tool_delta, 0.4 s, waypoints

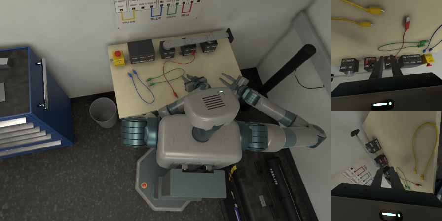R 459 1231 693, -42 50 75, -38 65 -65, 24. L 237 1290 712, -30 66 69, -91 1 -41, 25. Base. Camera 1395, 8 93 35, 100 -8 0

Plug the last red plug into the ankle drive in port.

R500500500 L568584460491503493500 B500500500
